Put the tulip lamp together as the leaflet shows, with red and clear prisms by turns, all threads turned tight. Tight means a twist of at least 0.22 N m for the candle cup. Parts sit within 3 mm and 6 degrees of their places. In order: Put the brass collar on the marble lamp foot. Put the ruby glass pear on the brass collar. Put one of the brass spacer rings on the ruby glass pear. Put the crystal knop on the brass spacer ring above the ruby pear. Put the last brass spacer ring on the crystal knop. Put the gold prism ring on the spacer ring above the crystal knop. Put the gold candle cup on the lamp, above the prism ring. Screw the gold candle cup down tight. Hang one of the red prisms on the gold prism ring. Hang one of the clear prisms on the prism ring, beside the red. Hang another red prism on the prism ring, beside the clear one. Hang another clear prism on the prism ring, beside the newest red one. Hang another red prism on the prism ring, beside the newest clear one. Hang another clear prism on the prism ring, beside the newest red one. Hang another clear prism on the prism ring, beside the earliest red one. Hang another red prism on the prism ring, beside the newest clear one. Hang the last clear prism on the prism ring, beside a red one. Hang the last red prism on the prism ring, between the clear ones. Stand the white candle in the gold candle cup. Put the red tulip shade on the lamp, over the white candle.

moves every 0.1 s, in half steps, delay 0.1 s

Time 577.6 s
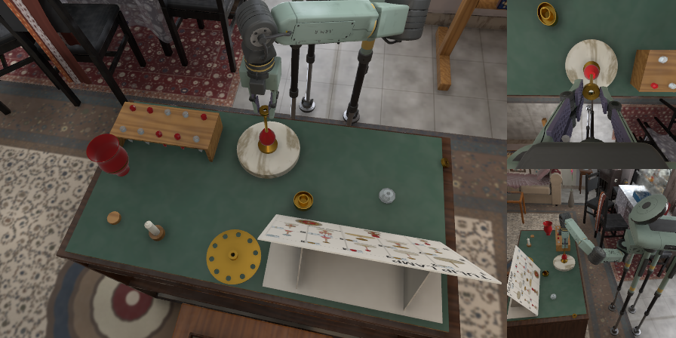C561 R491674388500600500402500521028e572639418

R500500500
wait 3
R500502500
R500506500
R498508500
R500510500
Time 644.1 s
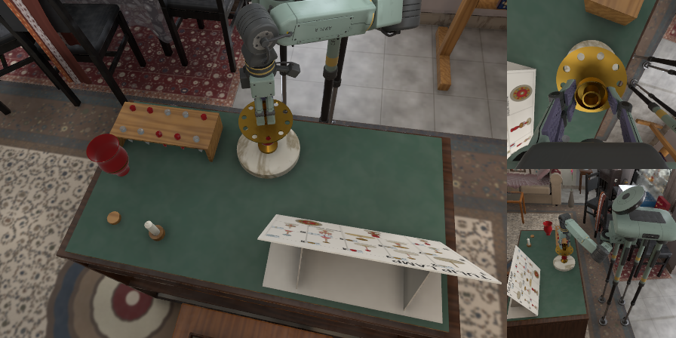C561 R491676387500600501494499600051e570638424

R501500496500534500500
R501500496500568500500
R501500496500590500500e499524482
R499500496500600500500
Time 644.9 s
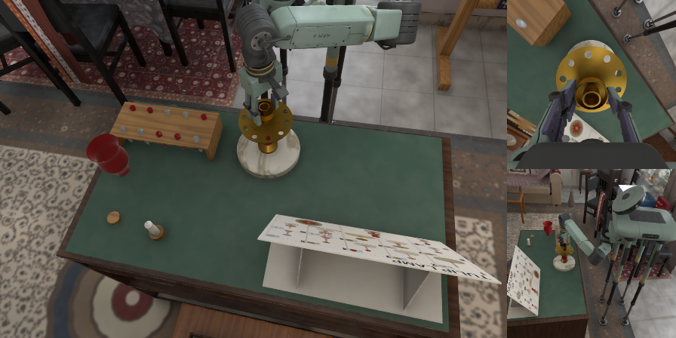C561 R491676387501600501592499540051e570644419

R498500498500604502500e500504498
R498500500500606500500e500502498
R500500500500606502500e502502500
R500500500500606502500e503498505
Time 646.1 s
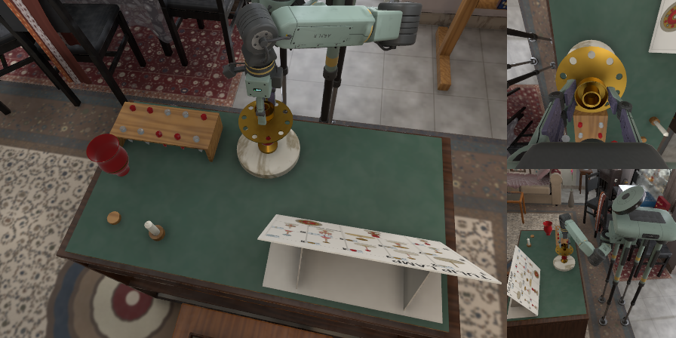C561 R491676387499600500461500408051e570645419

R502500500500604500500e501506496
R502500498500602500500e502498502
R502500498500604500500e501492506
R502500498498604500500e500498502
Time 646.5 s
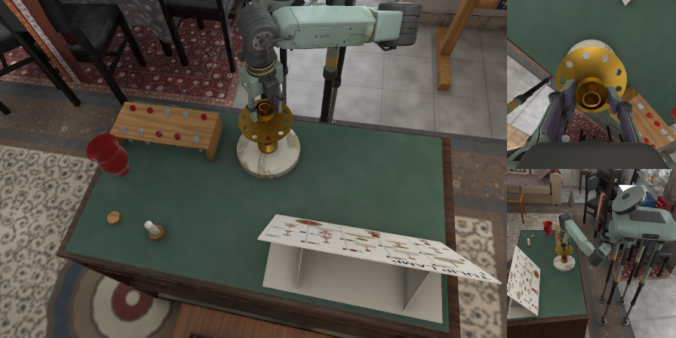C561 R491676388499600500407499463051e570645419

R502500498498604500500e500502500
R502500498500602500500e500502498
R503500496500604500500e500502498
R503500496500602500500e500500500
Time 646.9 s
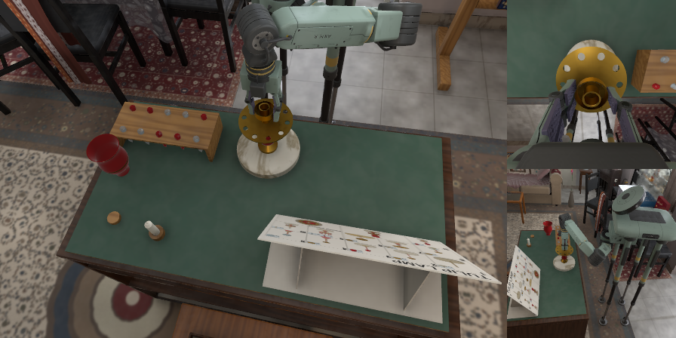C561 R491676387500600501413499550051e570645419

R503500496498590500500
R503500496498578500500e497530479
R503500496500544500500
R501500496500514500500
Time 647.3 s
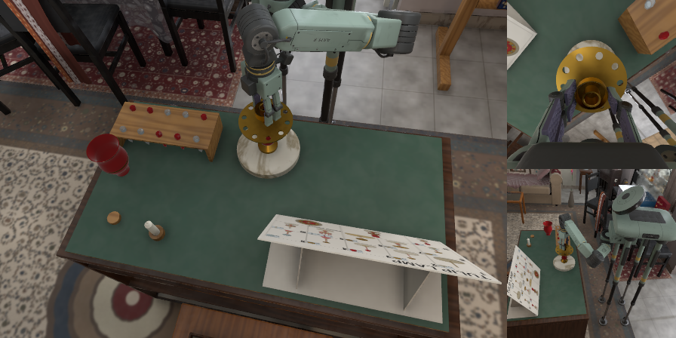C561 R491676387500600500444499583051e570649416

hold
R503500496500500500500
hold
hold
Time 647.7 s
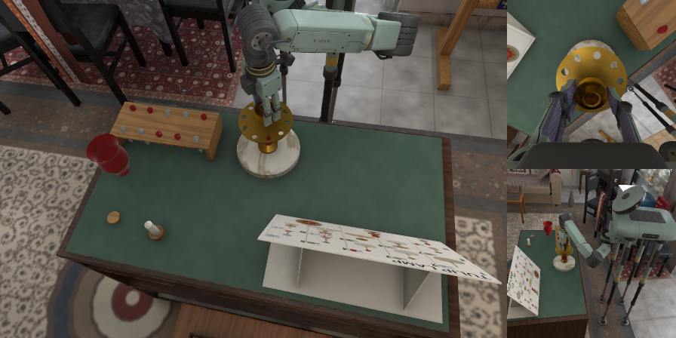C561 R491676387500600500446499584051e570650416

R500500500500500500500
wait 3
R500500498500500500510
R500500498500500500508
hold
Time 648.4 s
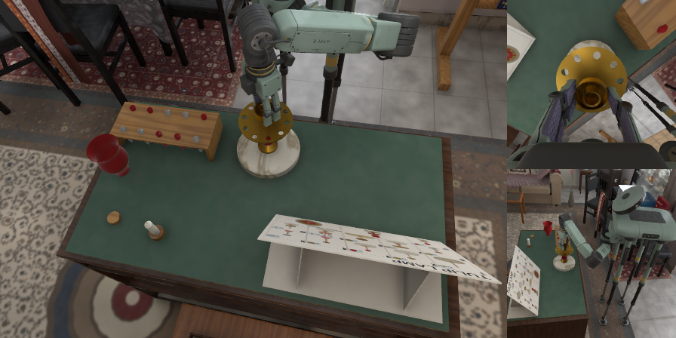C561 R491676387500600500446500584059e570650416

hold
R500500502500496500500
R502500500500470500500
R502500498500440500500
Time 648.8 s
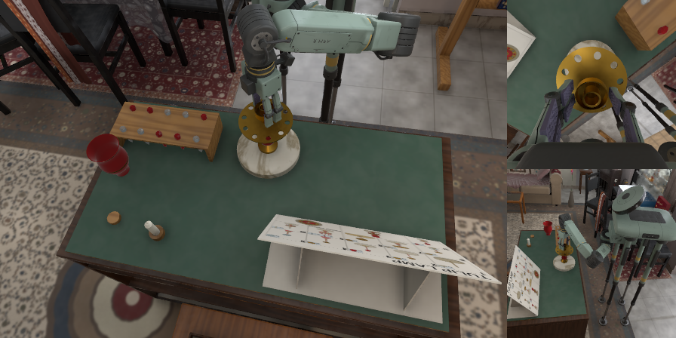C561 R491676387500600500438500578059e570649417

R500500498500418500500e505454533
R500500500500404500500
R502498502500398500500e501454535
R500498502500398500500e501476518
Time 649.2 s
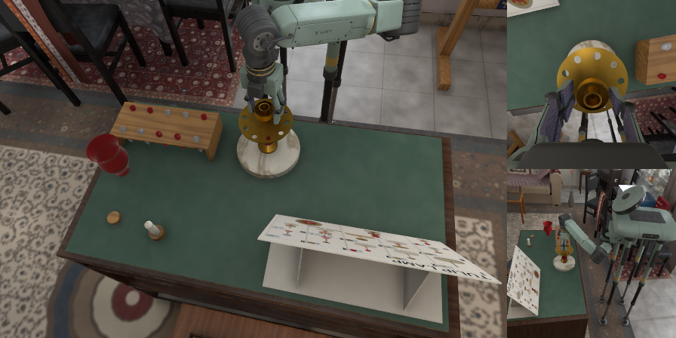C561 R491676387500600500402500520059e571638424

R500500500500396500500e501496504
R500502500500396500500e503506496
R500500500500396500500e500504498
R498500500498394500500e500500500
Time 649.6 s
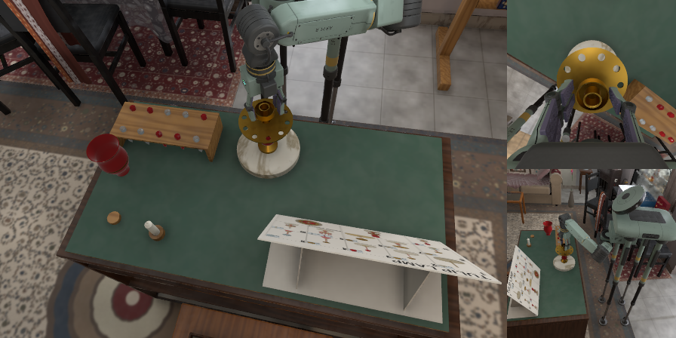C561 R491676387500600500423500436059e571638424

R498500500498398500500e500502498
R500500502500398500500e501504496
R500500500500398500500e500502498
R500500500500396500500e500500500
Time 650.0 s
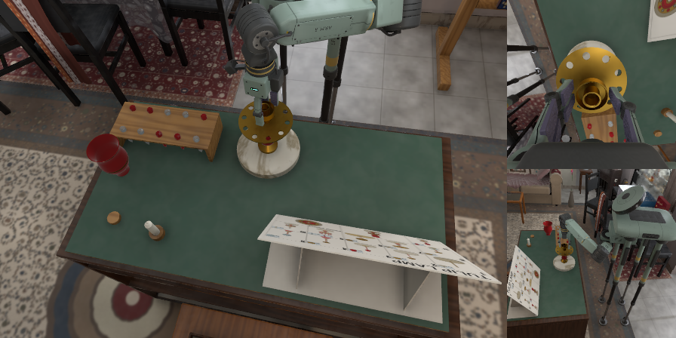C561 R491676387500600500482500402059e571638424

R498500500500398500500e500502498
R498500500500396500500e499504496
R500500500500398500500e500504498
R500500500500398500500e500496502
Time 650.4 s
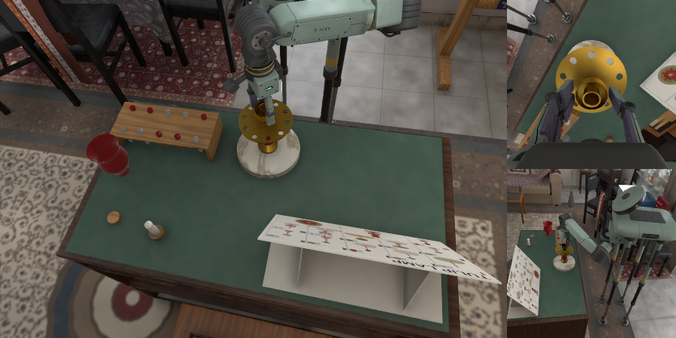C561 R491676387500600500557500418059e570639423

R500500498500396500500e500496502
R500500498500396500500e500498502
R500500500500396500500e500498502
R500500500500398500500e500502498
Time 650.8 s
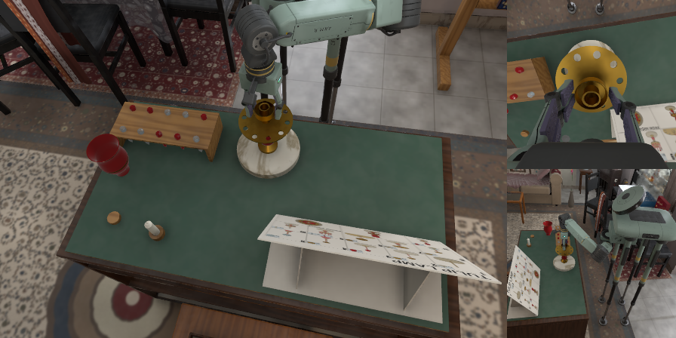C561 R491676387500600500599500484059e570638424

R500500500500398500500e501508494
R500500498500396500500e499504496
R500500498500398500500e500498502
R500500500500398500500e500500500
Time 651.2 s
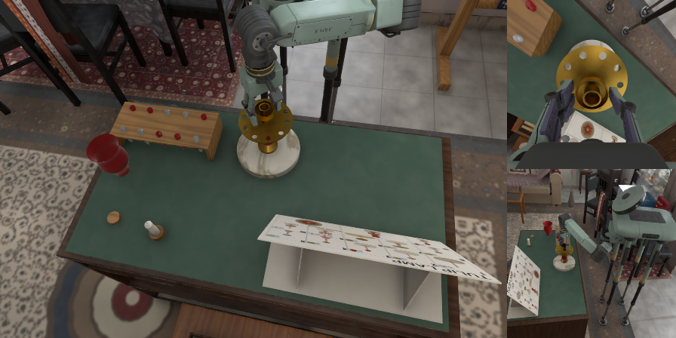C561 R491676387500600500581500558059e570638423

R500500500500394500500e500496502
R500500500500398500500e499492506
R502500500500406500500e500498502
R502500500500418500500e501506496
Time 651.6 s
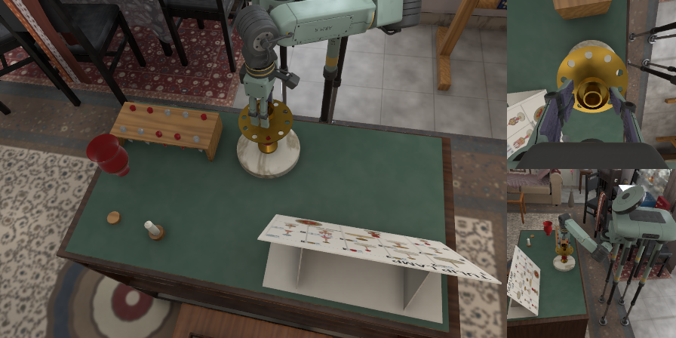C561 R491676387500600500517500599059e570638424

R500500500500448500500e499508494
hold
R500500500500496500500
R500500500500500500489
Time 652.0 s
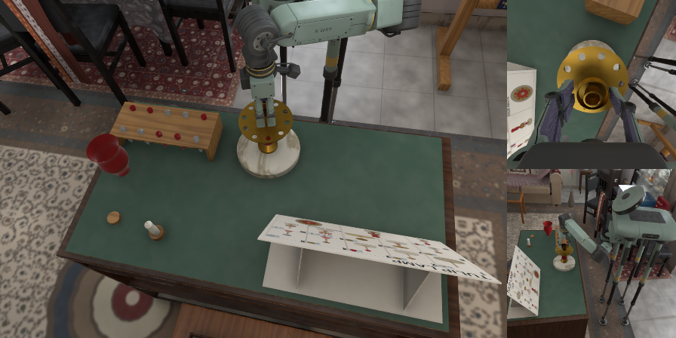C561 R491676387500600500494500600059e570639424

hold
hold
hold
R501500496
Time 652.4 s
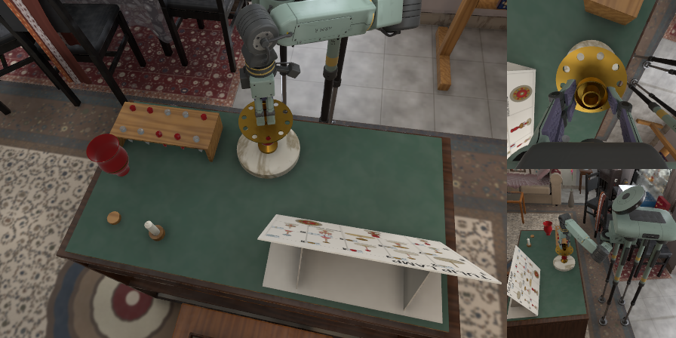C561 R491676387500600501494499600051e570639424

hold
R501500496500500500497
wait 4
R501500496498532500500
R501500496498568500500
R501500496500590500500e498532475
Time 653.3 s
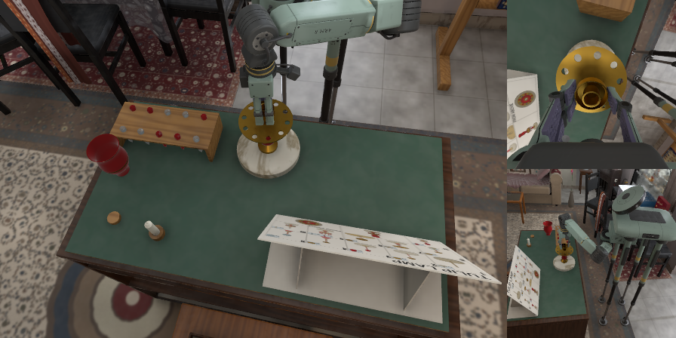C561 R491676387500600501527499596051e570642421

R499500496500600500500e499524482
R499500496498604500500e499508494
R498500498500606502500e500498502
R498500498500604502500e501506496
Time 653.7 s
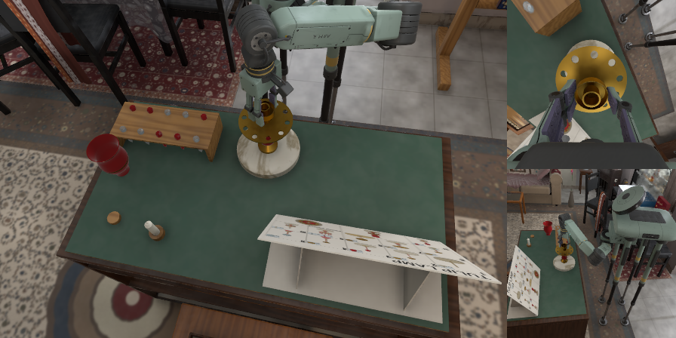C561 R491676387500600501582499557051e570644419

R498500498500604500500e501504496
R498500498498604500500e500496502
R498500500500604502500e502500502
R498500500500606502500e502500502
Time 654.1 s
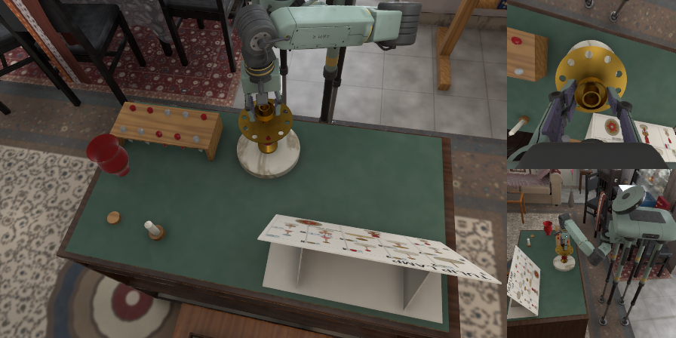C561 R491676387501600500598499482051e570645419

R500500500500606502500e501494506
R500500500500602500500e502504500
R500500500500604500500e501508496
R500500500500606500500e502500502
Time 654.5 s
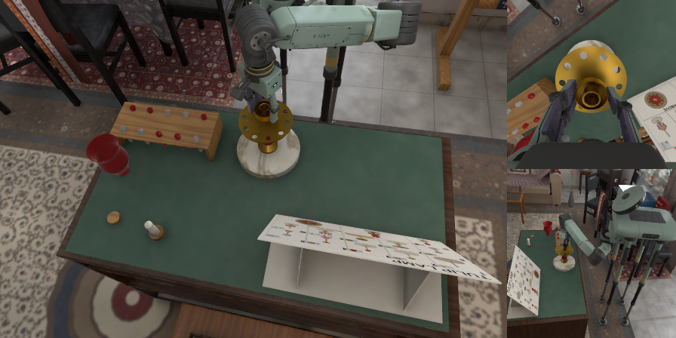C561 R491676387500600500556499417051e570645419

R502500502500604500500e503494507
R502500500502604500500e502498502
R502500500502604500500e502500500
R502500500500604500500e500502500
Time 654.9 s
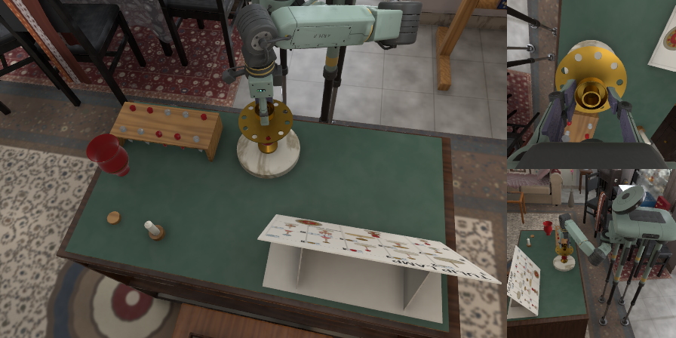C561 R491676387499600500470500405051e570645419

R502500500500604500500e500504498
R502500500500604500500e500502500
R504500501500602498500e501494504
R504500499500602498500e501492506
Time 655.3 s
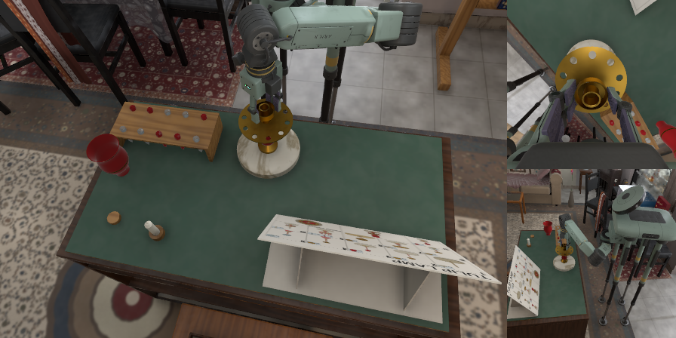C561 R491677387499600500411500454051e571645419

R504500499500604500500e500504498
R504500499500606500500e500504498
R502500498498606500500e500496502
R502500498498604500500e499504496
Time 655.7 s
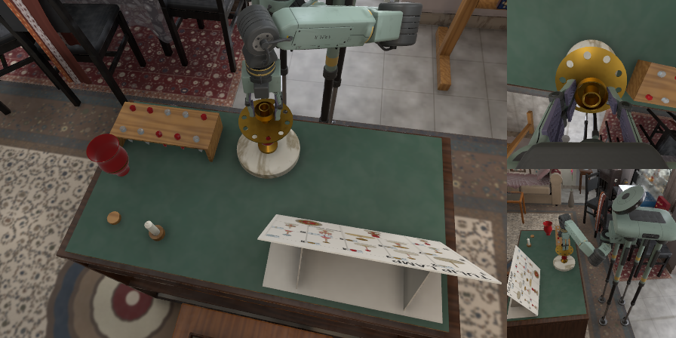C561 R491677387499600500403499523051e571645419

R503500496498600500500e499504496
R503500496500592498500e497510492
R503500496500576498500
R503500496498546500500
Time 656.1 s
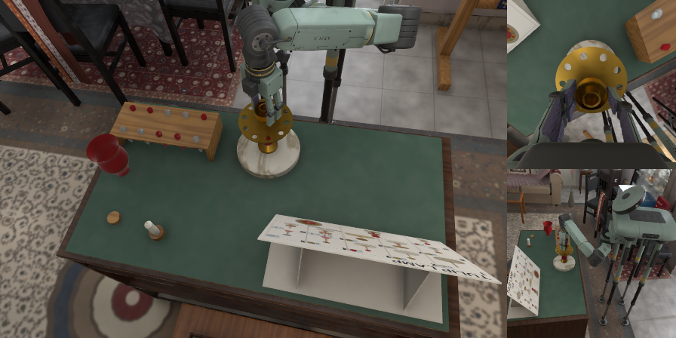C561 R491677387500600501440499580051e570648417

hold
hold
R500500500500500500500
hold
hold
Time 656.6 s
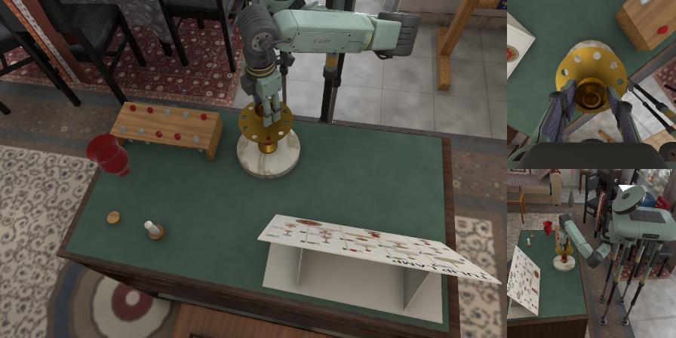C561 R491677387499600500445499584051e570650416

hold
R500500500500500500508
hold
hold
hold
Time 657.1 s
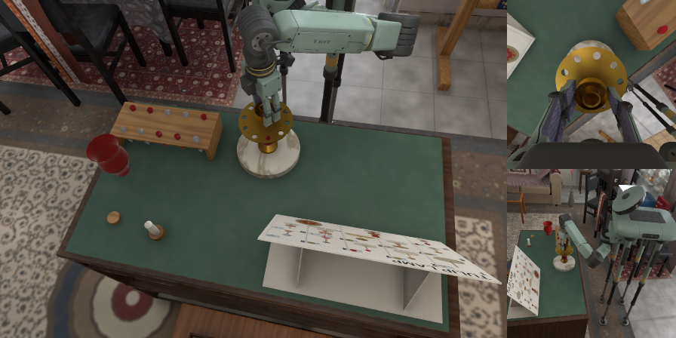C561 R491677387499600500446499584058e570650416

R500500500500496500500
R502500498500472498500
R503500496500440498500
R502498498500416500500e507454533
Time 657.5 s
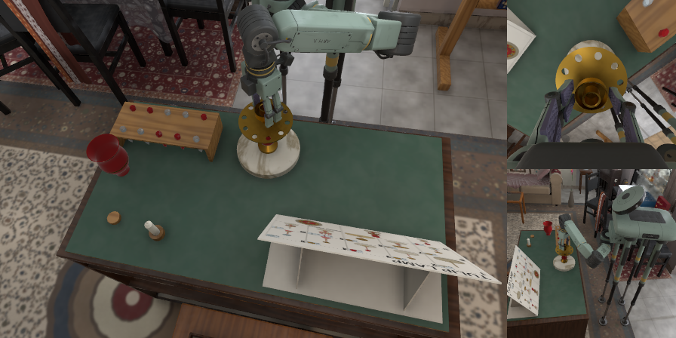C561 R491677387500600500433500575059e570647418

R502498500500402500500
R500500502500398500500e502466527
R500500502498398502500e502488512
R500500500498398500500e501494506
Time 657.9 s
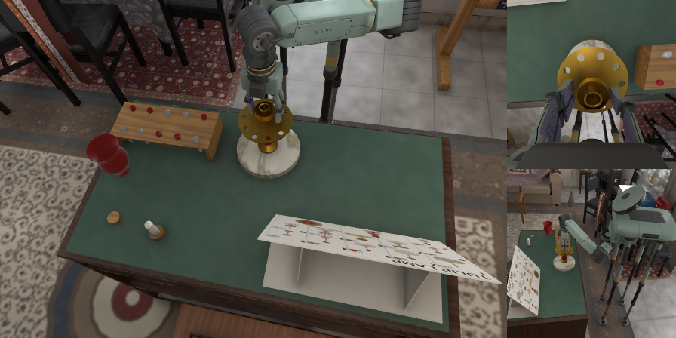C561 R491677387500600500400500510059e571639424

R500500500500396500500e499496504
R500500500500398502500e500498502
R500500500500398500500e502498502
R500500502500396500500e500500500
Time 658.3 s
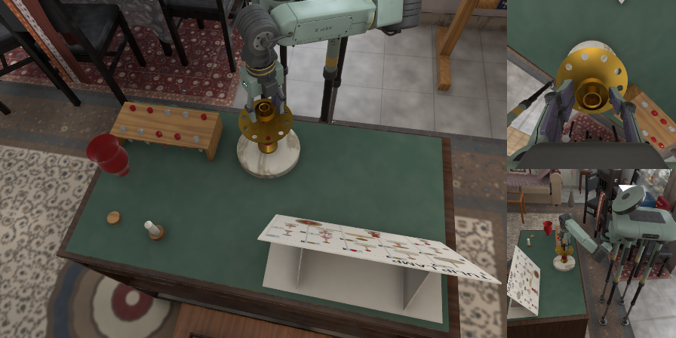C561 R491676387500600500423500436059e571638424

R498500500500396500500e499504496
R498500500500396500500e499504496
R498500500500398500500e500500500
R500500500500396500500e500502498
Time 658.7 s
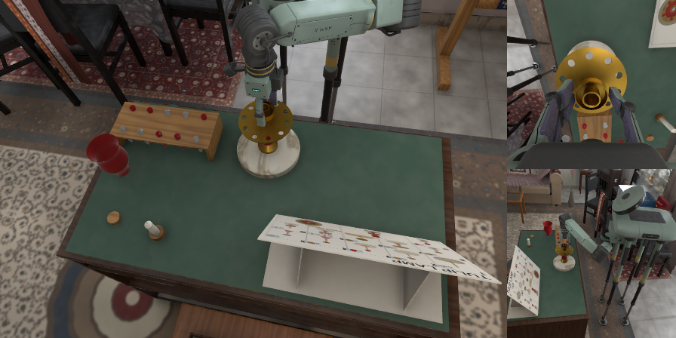C561 R491677387500600500492500400059e570638424

R500500500500396500500e501504496
R498500500500398500500e500502498
R498500500500396500500e500496502
R500500500500396500500e500496502
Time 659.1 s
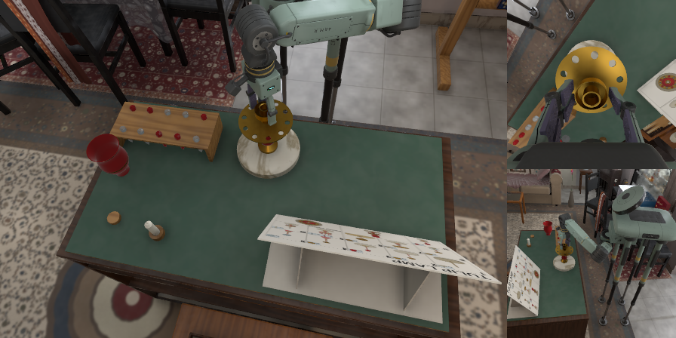C561 R491677387500600500573500432059e570638424

R500500498500398500500e500498502
R500500498500396500500e500498502
R500500500500396500500e500502498
R500500500500396500500e501508494
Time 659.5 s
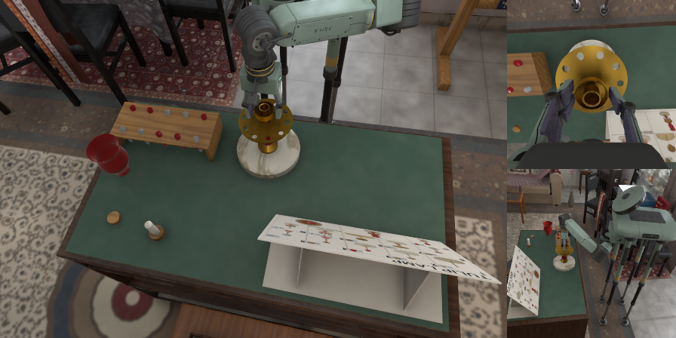C561 R491677387500600500600500494059e570638424

R500500498500398500500e499504496
R500500498500398500500e498498500
R502500500500396498500e500500500
R502500500500398500500e499496504
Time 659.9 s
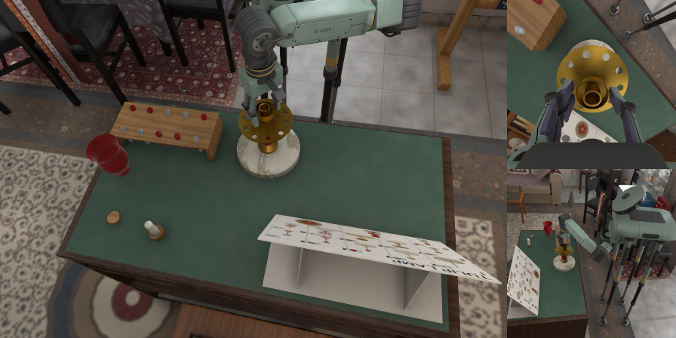C561 R491677387500600500574500567059e570638423

R500500500500398500500e501494506
R500500500500408500500e500498502
R500500500500416500500e501506496
R500500500500448500500e501508494
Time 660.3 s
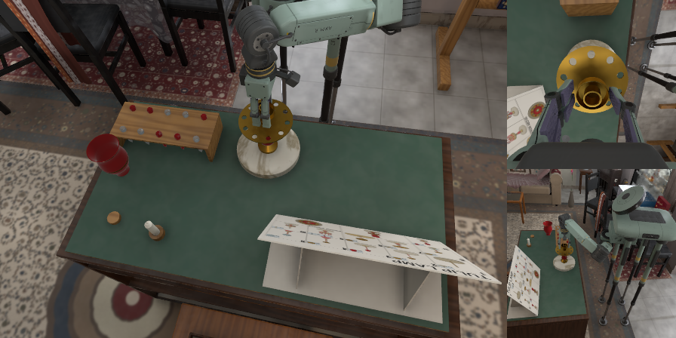C561 R491677387500600500510500600059e570638424

R500500500500482500500
hold
R500500500500500500489
hold
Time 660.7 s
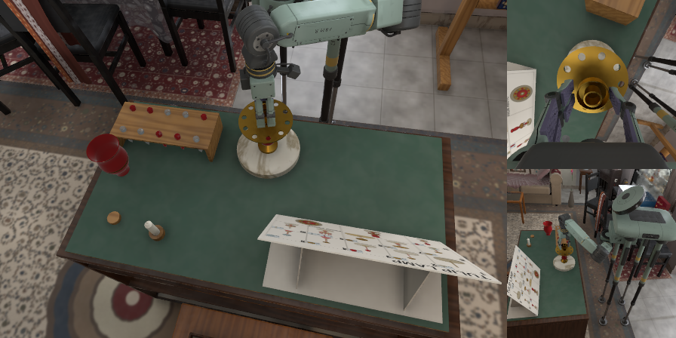C561 R491677387500600500494500600059e570638424

hold
hold
R501500496
hold
hold
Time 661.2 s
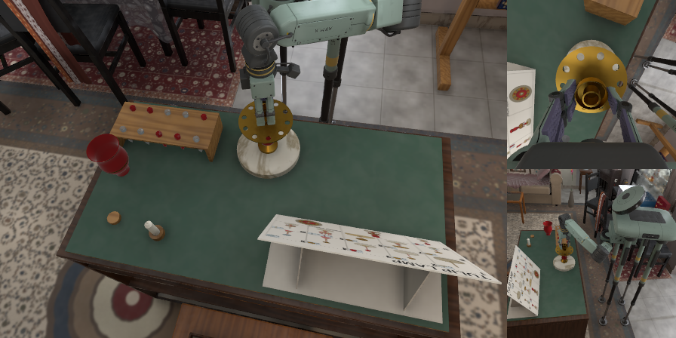C561 R491676387500600501494499600051e570638424

R501500496500534500500
R501500496500568500500
R501500496500588500500e498532475
R499500496498600500500e499524482
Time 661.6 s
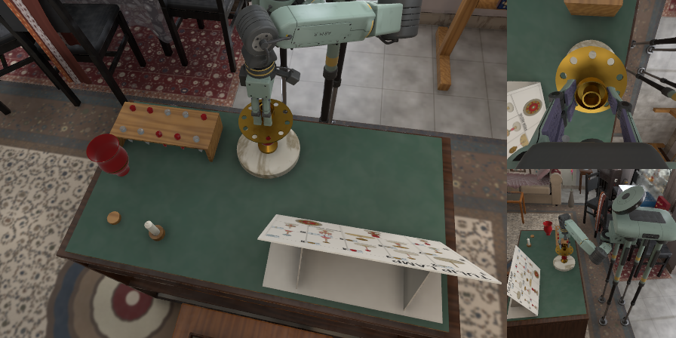C561 R491677387500600501545499589051e570644420

R498500498498602500500e499508494
R498500498500604502500e500498502
R498500498500604502500e500506498
R498500498500604500500e500502498
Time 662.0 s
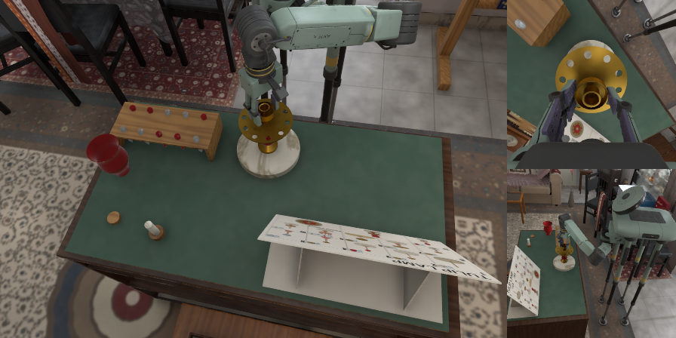C561 R491677387500600501591499540051e570645419

R498500498500606500500e502498502
R498500500500604502500e502500502
R500500500500606502500e502502500
R500500500500606502500e502502500
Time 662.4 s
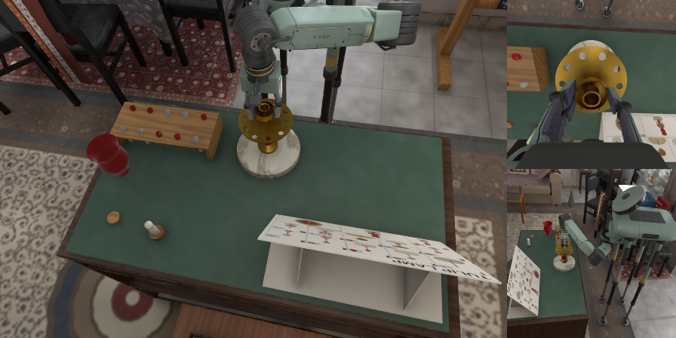C561 R491677387501600500593499463051e570645419

R500500500500606500500e500504498
R500500500500602500500e500502500
R500500500500604500500e501496504
R500500500500604500500e503494507
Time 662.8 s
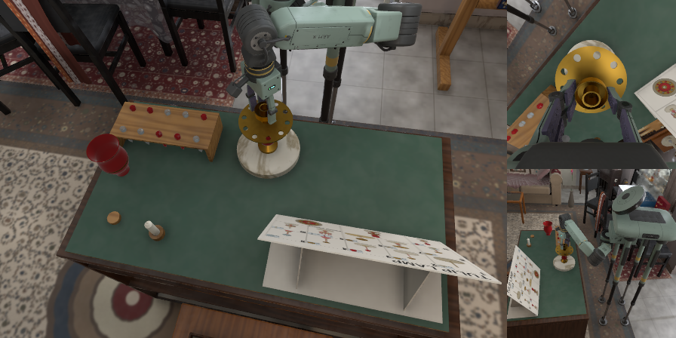C561 R491677387500600499529499404051e570645419

R502500500500602500500e500506498
R502500500500606500500e500506498
R502500500500606500500e502498502
R502500500500602500500e500496502
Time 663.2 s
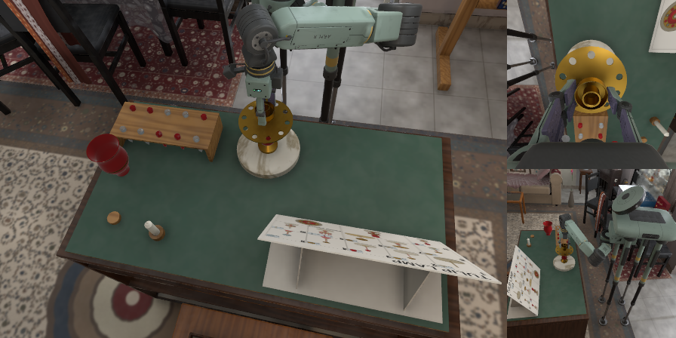C561 R491677387499600500460499408051e571645419

R502500500500602498500e500498500
R504500501500604498500e499494504
R504500499500604498500e500502498
R504500499500606498500e499506496
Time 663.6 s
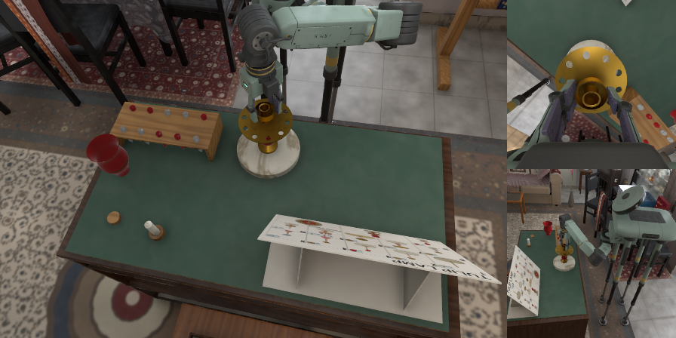C561 R491677387499600500404499474051e571646419

R502500498500604498500e500496502
R502500498500602500500e501490506
R502500498500602500500e501506496
R503500496498602500500e497510492
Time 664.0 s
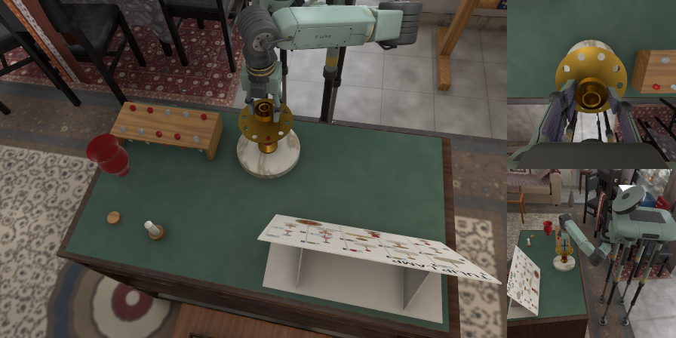C561 R491677387499600501414499550051e571646419

R503500496498592500500e499510494
R503500496500576500500
R503500496500544498500
R503500496498514500500
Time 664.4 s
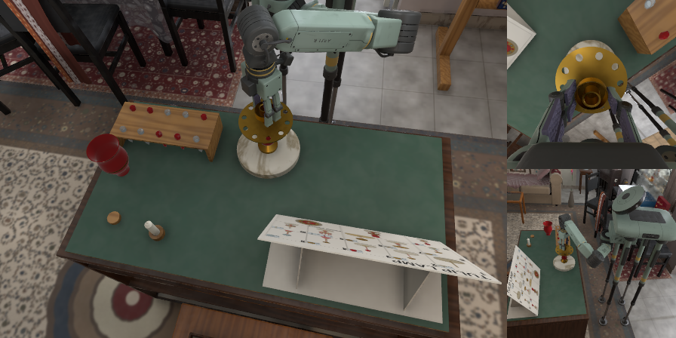C561 R491677387500600501444499583051e570649416

R503500496498502500500
hold
R500500500500500500500
hold
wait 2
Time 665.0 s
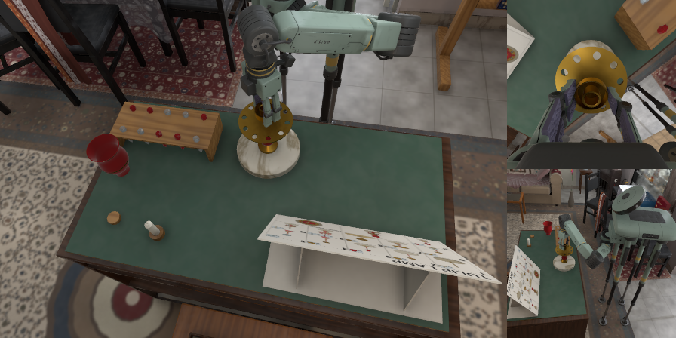C561 R491677387499600501446499584051e570650416

R500500498500498500510
R500500498500498500508
R500500500500500500500
hold
R500500500500498500500
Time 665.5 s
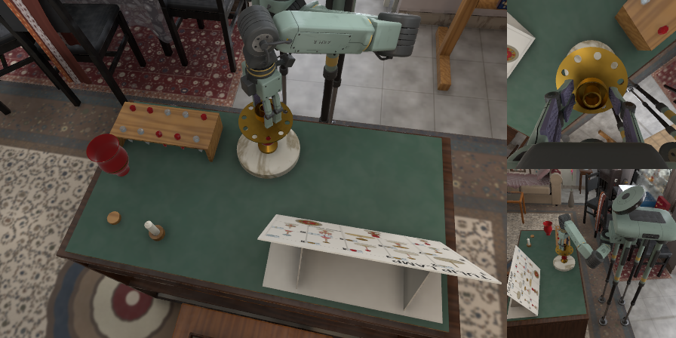C561 R491677387499600501445499584059e570650416

R502500498500472498500
R502500498500442498500
R500500500498418500500e505454533
R500498500498406500500
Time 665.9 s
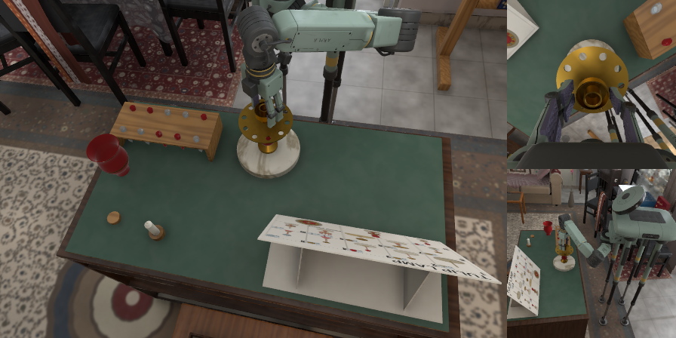C561 R491677387500600500417500556059e570644420

R502498500500400500500
R500500500500400502500e503478519
R500500500500398502500e504504501
R500500502500400500500e501512492
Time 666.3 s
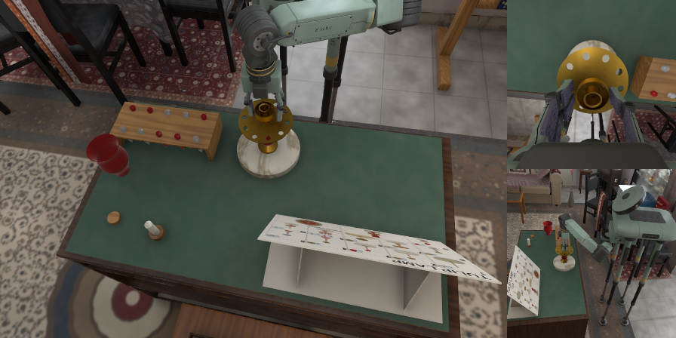C561 R491677387500600500400500492059e571638424

R500500502500400500500e501506496
R500500500500398500500e499496504
R500500500500398500500e499496504
R498500500500400500500e500498500
